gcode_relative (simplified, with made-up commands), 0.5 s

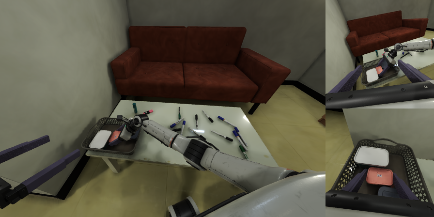R 618 112 410, 34 65 -68, 89 -46 0, 88. L 433 220 668, 71 -59 -39, -65 -76 -3, 128. Head -20 41. Camera 149 -29 989, 71 -26 -66, -35 -94 0

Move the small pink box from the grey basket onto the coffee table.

T1 G91 G1 X0.1 Y0.4 Z0.3 A0.0 B0.0 C0.0 S82.5
